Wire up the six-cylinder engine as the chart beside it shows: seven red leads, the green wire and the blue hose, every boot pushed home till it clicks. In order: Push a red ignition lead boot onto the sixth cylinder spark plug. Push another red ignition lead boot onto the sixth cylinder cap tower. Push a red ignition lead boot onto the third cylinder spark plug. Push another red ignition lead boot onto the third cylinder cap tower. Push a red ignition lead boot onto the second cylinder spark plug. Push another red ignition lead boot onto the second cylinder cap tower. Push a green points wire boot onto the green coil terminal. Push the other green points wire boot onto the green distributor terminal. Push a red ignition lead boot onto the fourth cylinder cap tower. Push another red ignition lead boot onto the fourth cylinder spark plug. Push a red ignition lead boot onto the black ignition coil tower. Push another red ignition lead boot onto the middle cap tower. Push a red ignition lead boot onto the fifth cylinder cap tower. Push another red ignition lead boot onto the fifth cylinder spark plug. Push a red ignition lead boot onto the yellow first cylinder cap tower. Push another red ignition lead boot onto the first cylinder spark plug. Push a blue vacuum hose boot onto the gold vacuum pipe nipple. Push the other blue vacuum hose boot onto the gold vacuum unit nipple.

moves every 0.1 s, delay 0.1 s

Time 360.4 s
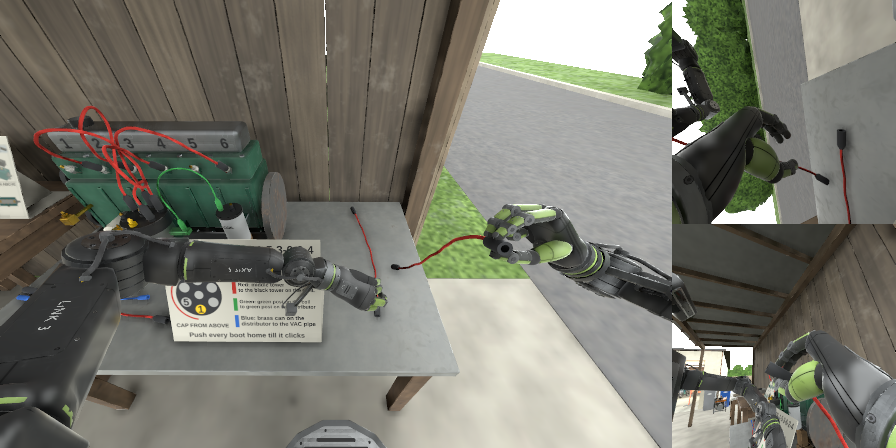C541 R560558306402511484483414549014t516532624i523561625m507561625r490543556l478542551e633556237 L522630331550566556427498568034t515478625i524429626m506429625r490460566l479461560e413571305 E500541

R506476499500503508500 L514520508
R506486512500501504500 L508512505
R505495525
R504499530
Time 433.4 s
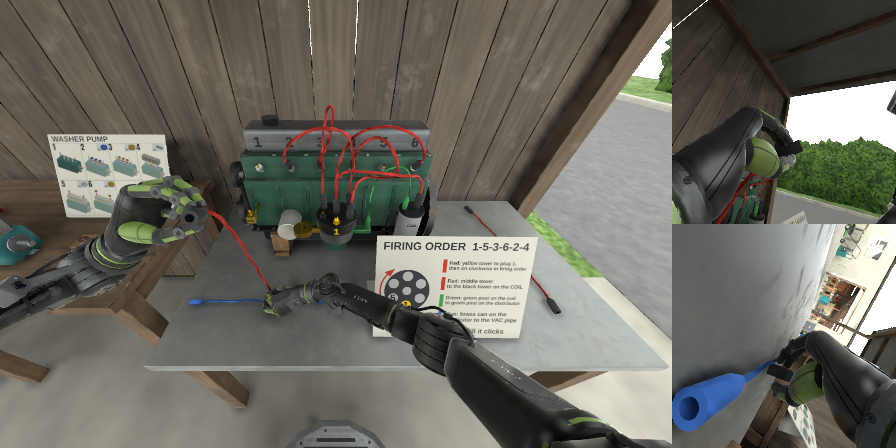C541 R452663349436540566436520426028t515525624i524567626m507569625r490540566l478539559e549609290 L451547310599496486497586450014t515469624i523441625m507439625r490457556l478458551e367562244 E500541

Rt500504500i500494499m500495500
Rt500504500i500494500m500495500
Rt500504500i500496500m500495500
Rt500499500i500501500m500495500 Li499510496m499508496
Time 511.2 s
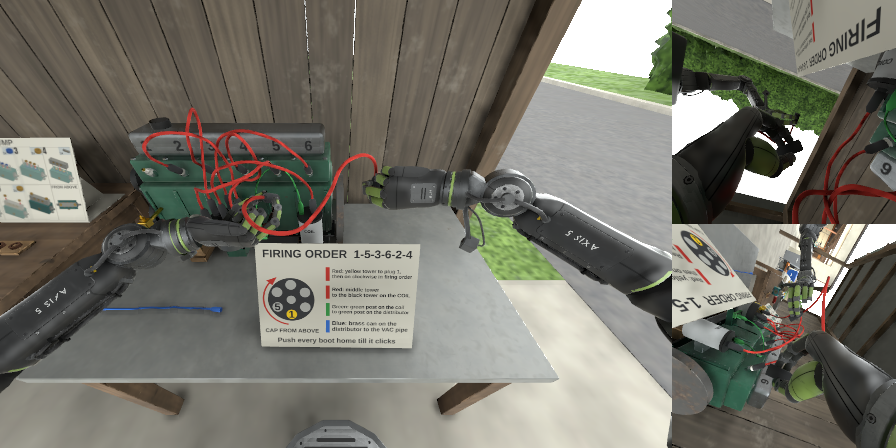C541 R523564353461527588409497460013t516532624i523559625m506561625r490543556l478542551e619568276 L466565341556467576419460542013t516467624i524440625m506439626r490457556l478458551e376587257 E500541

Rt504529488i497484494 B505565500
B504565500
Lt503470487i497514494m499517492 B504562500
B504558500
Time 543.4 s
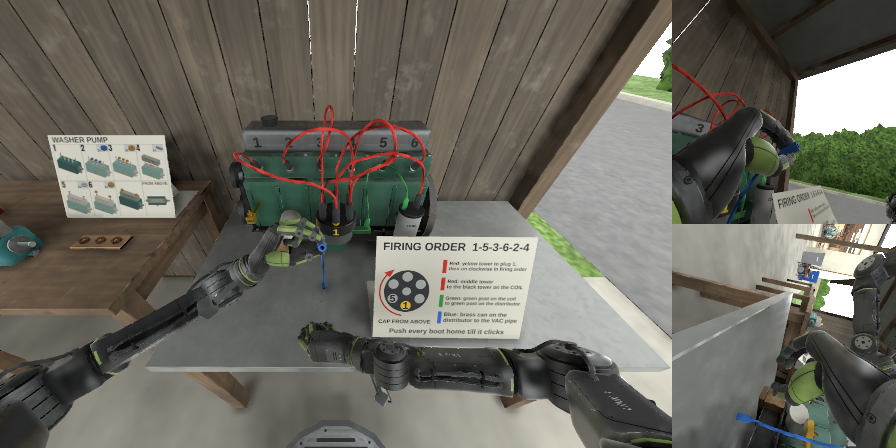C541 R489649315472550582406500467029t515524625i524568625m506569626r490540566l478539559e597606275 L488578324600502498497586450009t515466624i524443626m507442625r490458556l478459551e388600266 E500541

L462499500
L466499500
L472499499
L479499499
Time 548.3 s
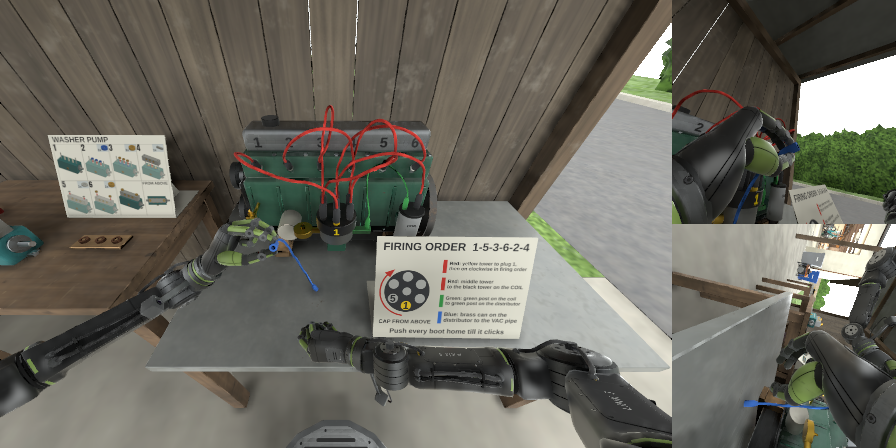C541 R489649315472550582406500467029t515524625i524568625m506569626r490540566l478539559e597606275 L468578325600502497497586449009t514466624i523443626m506442625r490458556l478459551e377589257 E500541

hold
hold
hold
hold
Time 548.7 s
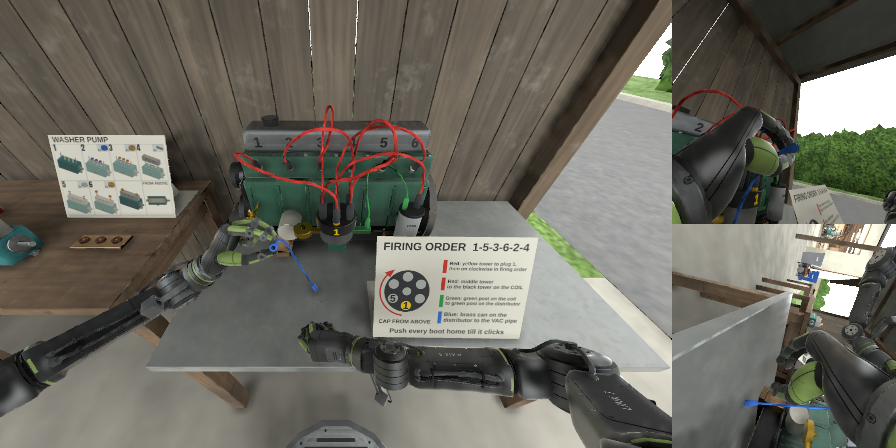C541 R489649315472550582406500467029t515524625i524568625m506569626r490540566l478539559e597606275 L468578325600502497497586449009t514466624i523443626m506442625r490458556l478459551e377589257 E500541

hold
hold
hold
hold
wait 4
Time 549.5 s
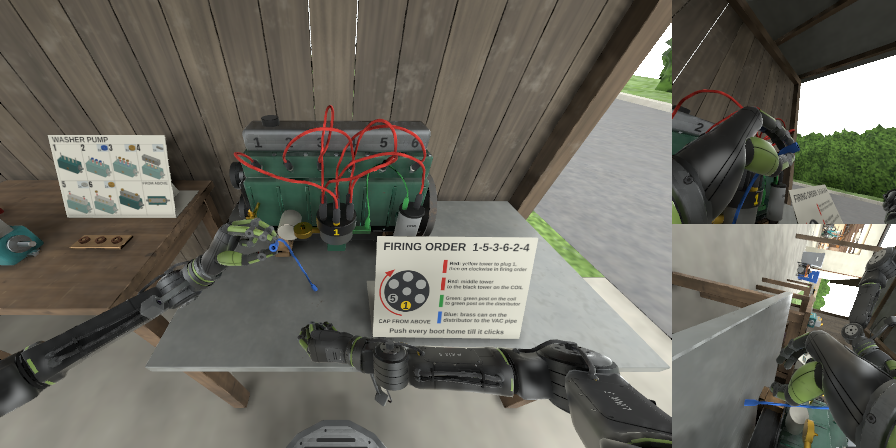C541 R489649315472550582406500467029t515524625i524568625m506569626r490540566l478539559e597606275 L468578325600502497497586449009t514466624i523443626m506442625r490458556l478459551e377589257 E500541

hold
hold
hold
hold
Lt503482493i499510496m500507497
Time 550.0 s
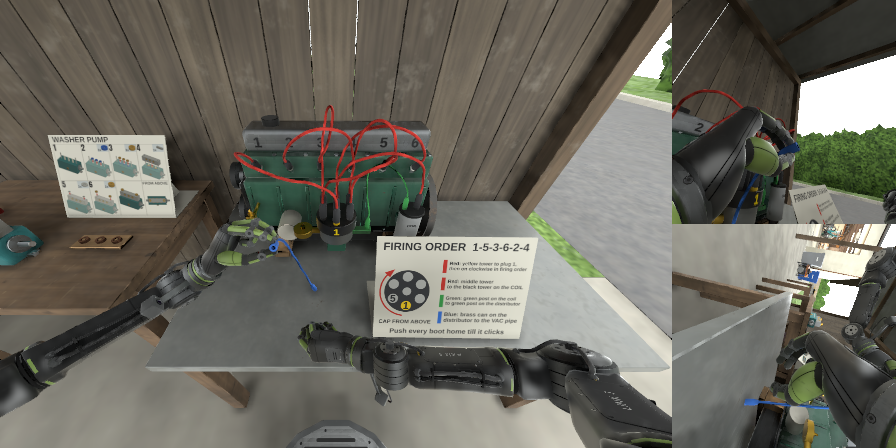C541 R489649315472550582406500467029t515524625i524568625m506569626r490540566l478539559e597606275 L468578325600502497497586449009t514466624i523443626m506442625r490458556l478459551e377589257 E500541

hold
hold
hold
hold
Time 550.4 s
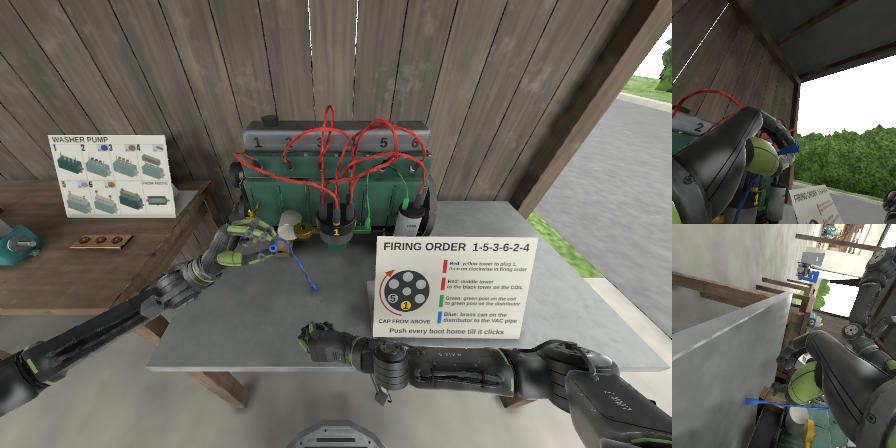C541 R489649315472550582406500467029t515524625i524568625m506569626r490540566l478539559e597606275 L468578325600502497497586449009t515466624i525443626m506442625r490458556l478459551e377589257 E500541

hold
hold
hold
hold
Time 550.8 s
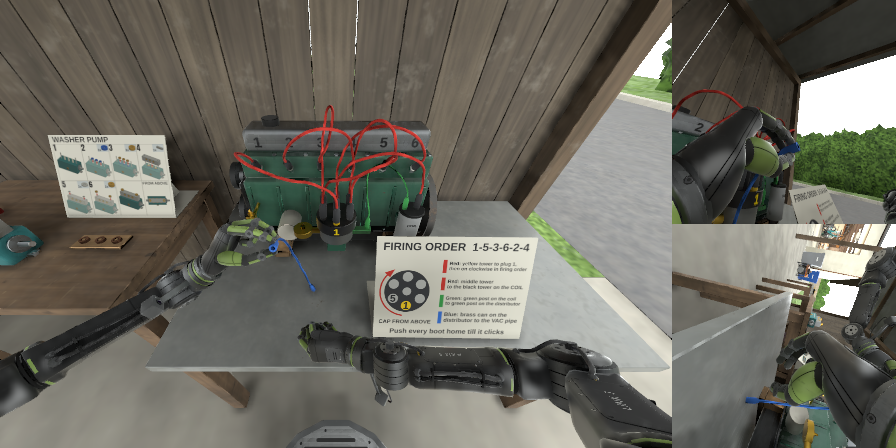C541 R489649315472550582406500467029t515524625i524568625m506569626r490540566l478539559e597606275 L468578325600502497497586449009t515466624i525443626m506442625r490458556l478459551e377589257 E500541

hold
hold
hold
hold
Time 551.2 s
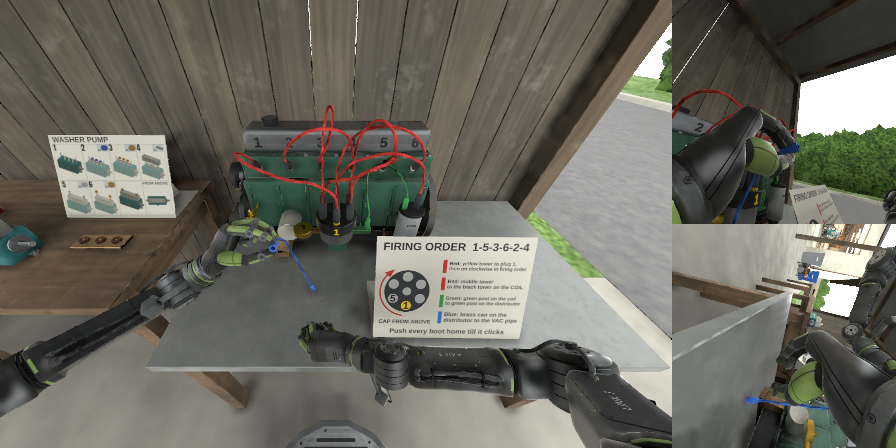C541 R489649315472550582406500467029t515524625i524568625m506569626r490540566l478539559e597606275 L468578325600502497497586449009t515466624i525443626m506442625r490458556l478459551e377589257 E500541

hold
hold
hold
hold
Lt504483494i497509497
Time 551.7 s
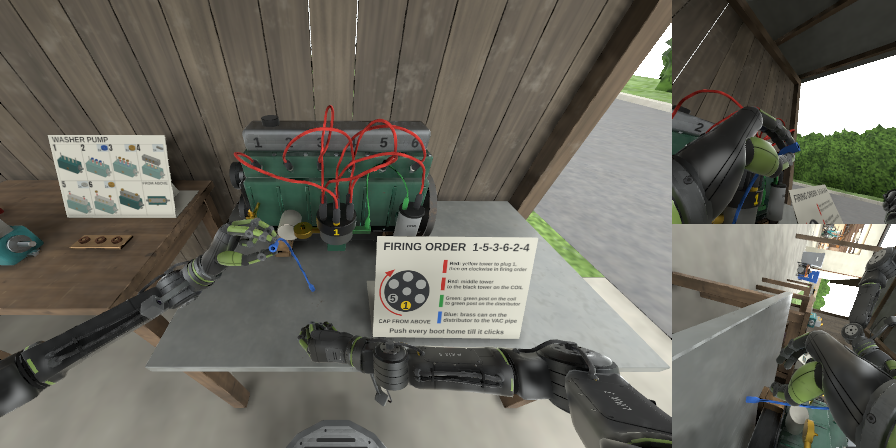C541 R489649315472550582406500467029t515524625i524568625m506569626r490540566l478539559e597606275 L468578325600502497497586449009t515466624i525443626m506442625r490458556l478459551e377589257 E500541

hold
hold
hold
hold
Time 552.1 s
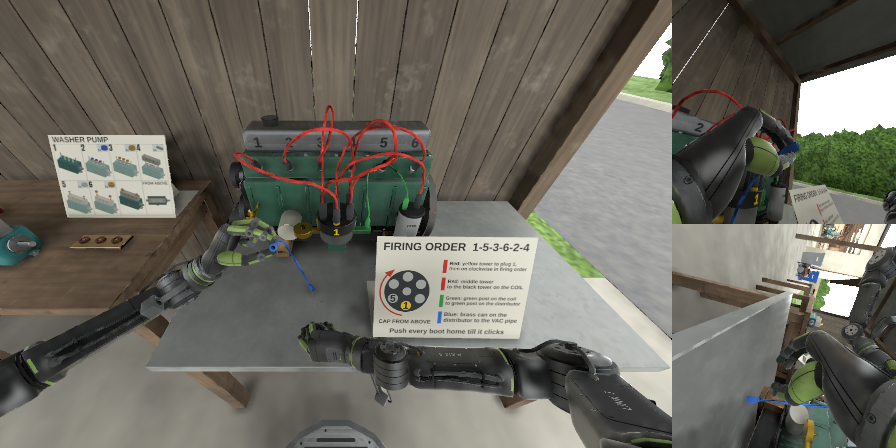C541 R489649315472550582406500467029t515524625i524568625m506569626r490540566l478539559e597606275 L468578325600502497497586449009t516466624i524442626m506442625r490458556l478459551e377589257 E500541

hold
Lt502483494i498511495
hold
hold
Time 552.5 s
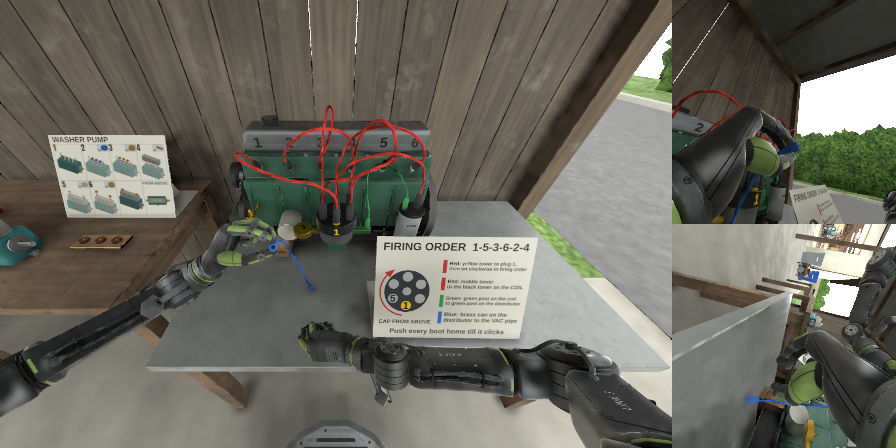C541 R489649315472550582406500467029t515524625i524568625m506569626r490540566l478539559e597606275 L468578325600502497497586449009t516466624i524443626m506442625r490458556l478459551e377589257 E500541

hold
hold
hold
hold
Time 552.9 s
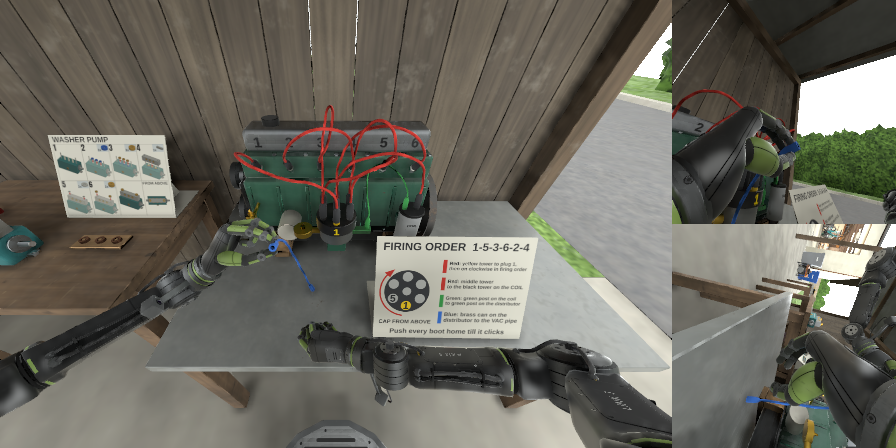C541 R489649315472550582406500467029t515524625i524568625m506569626r490540566l478539559e597606275 L468578325600502497497586449009t516466624i524443625m506442625r490458556l478459551e377589257 E500541

hold
hold
hold
L504499507
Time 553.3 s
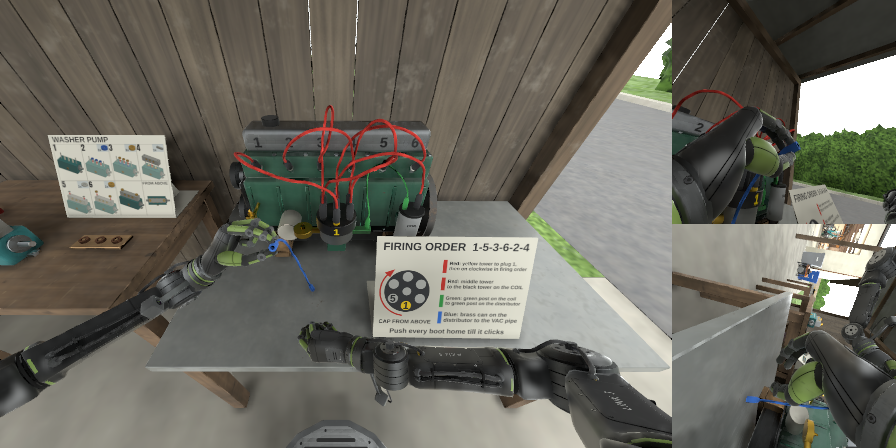C541 R489649315472550582406500467029t515524625i524568625m506569626r490540566l478539559e597606275 L468578325600502497497586449009t516466624i524443625m506442625r490458556l478459551e377589257 E500541

L508500516
L511502526
L513502531
L512501528
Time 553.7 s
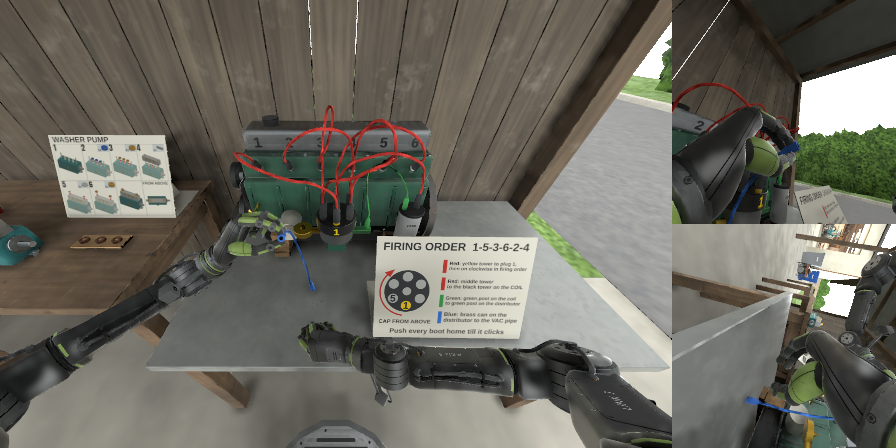C541 R489649315472550582406500467029t515524625i524568625m506569626r490540566l478539559e597606275 L471579334600502497497586449009t516466624i524443625m506442625r490458556l478459551e381592263 E500541

L509501520
L505500510t501483494i498510497
hold
hold
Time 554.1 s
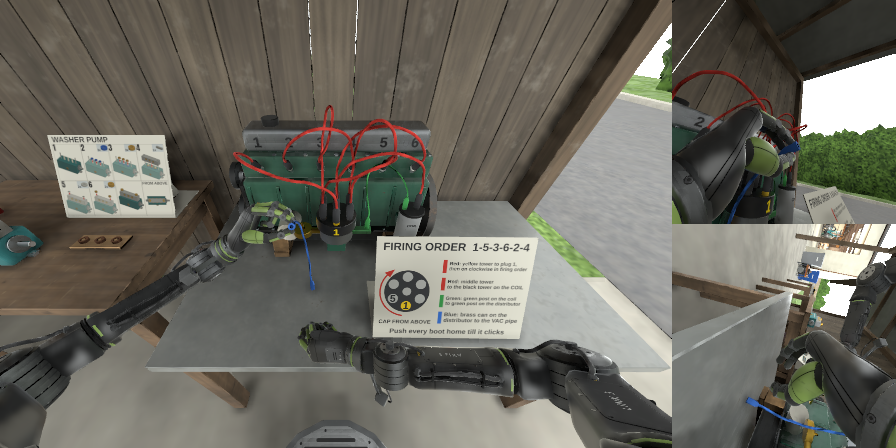C541 R489649315472550582406500467029t515524625i524568625m506569626r490540566l478539559e597606275 L474580341600502497497586449009t515466624i525443626m506442625r490458556l478459551e386594270 E500541

hold
hold
hold
hold
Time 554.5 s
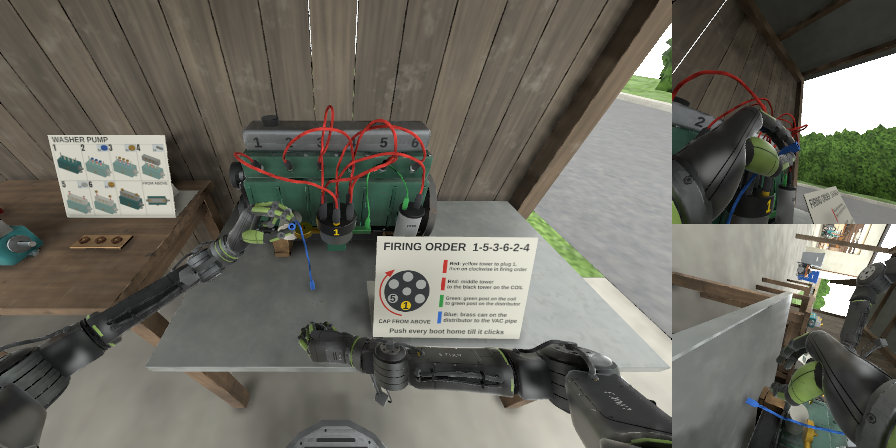C541 R489649315472550582406500467029t515524625i524568625m506569626r490540566l478539559e597606275 L474580341600502498497586449009t515466624i525443626m506442625r490458556l478459551e386594270 E500541

hold
hold
hold
hold
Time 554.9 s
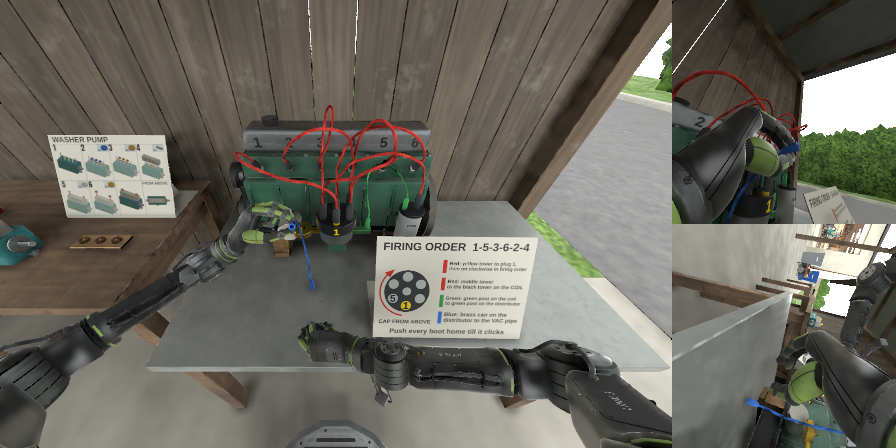C541 R489649315472550582406500467029t515524625i524568625m506569626r490540566l478539559e597606275 L474580341600502498497586449009t515466624i525443626m506442625r490458556l478459551e386594270 E500541

R498501510500503498500
R495503522499507497500
R491505533499510495500
R489506539499512494500
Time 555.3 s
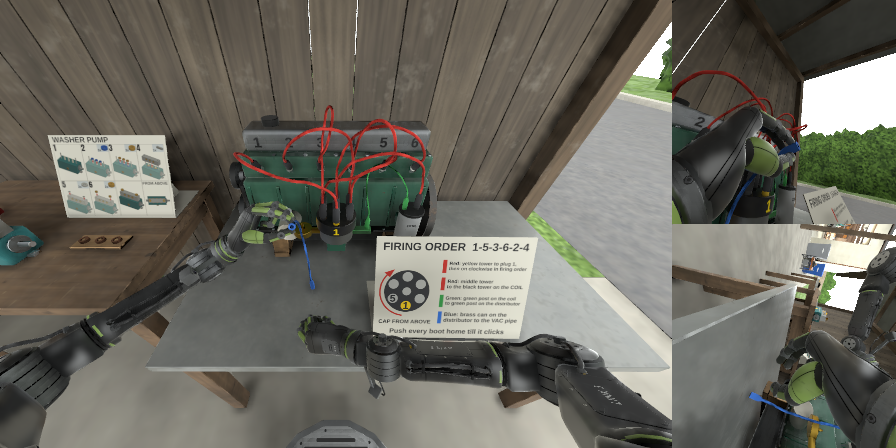C541 R487651321479551583404503473029t515524625i524568625m506569626r490540566l478539559e594606277 L474580341600502498497586449009t515466624i525443626m506442625r490458556l478459551e386594270 E500541

R486507541499512493500
R485507540499512492500
R485506537498512492500
R487506531498510493500
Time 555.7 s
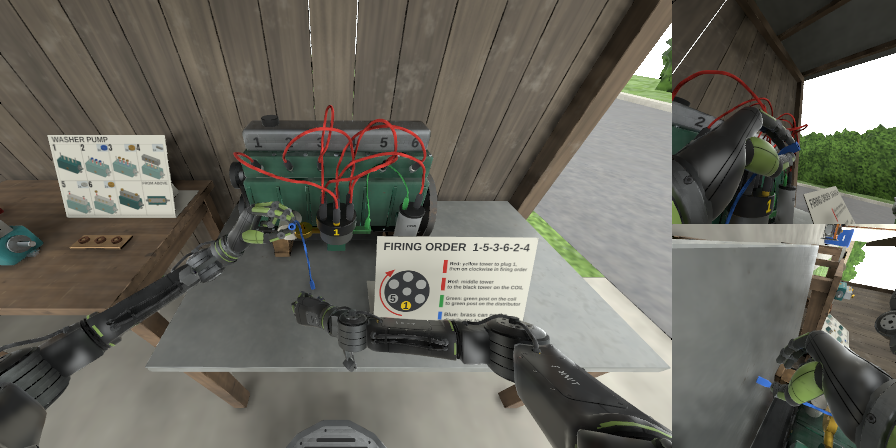C541 R482654340500554584401514491029t515524625i524568625m506569626r490540566l478539559e580607286 L474580341600502498497586449009t515466624i525443626m506442625r490458556l478459551e386594270 E500541

R490506524499507495500
R495505516500504497500
R499502507500502498500
hold
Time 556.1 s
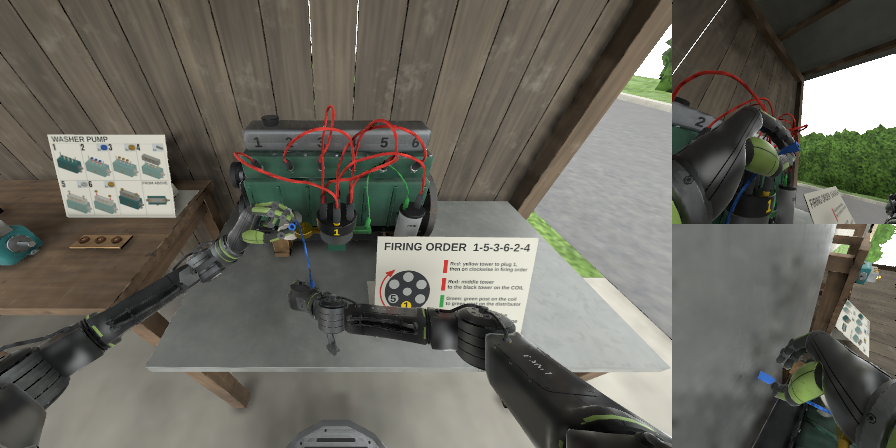C541 R479657349512555583402521500029t515524625i524568625m506569626r490540566l478539559e568606291 L474580341600502498497586449009t515466624i525443626m506442625r490458556l478459551e387594270 E500541

hold
R500499499
R501500501499499501500
R503504510495497502500
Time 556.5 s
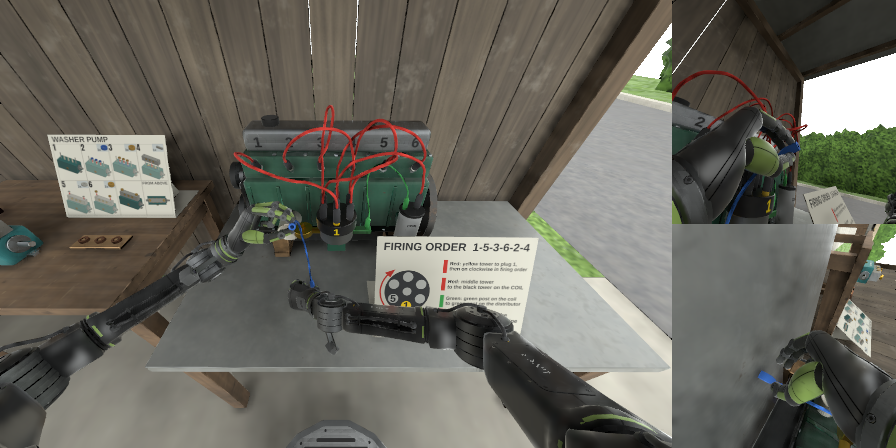C541 R479658349512555582402521500029t515524625i524568625m506569626r490540566l478539559e567606292 L474580341600502498497586449009t515466624i525443626m506442625r490458556l478459551e387594270 E500541

R506509520492494503500e503480516
R506510522490492504500
R504508518490492504500
R502506513492494504500
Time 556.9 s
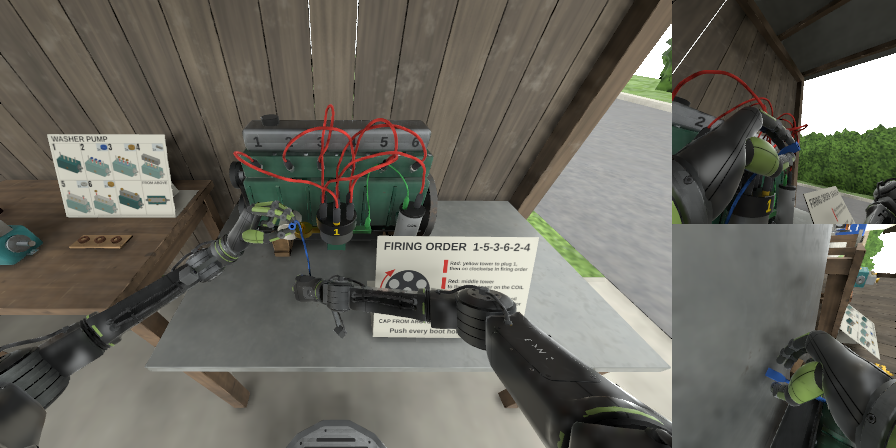C541 R481662357502565576402516489029t515524625i524568625m506569626r490540566l478539559e568599297 L474579341600502498497586449009t515466624i525443626m506442625r490458556l478459551e386594270 E500541

R502504509495496503500
R502502504
hold
hold
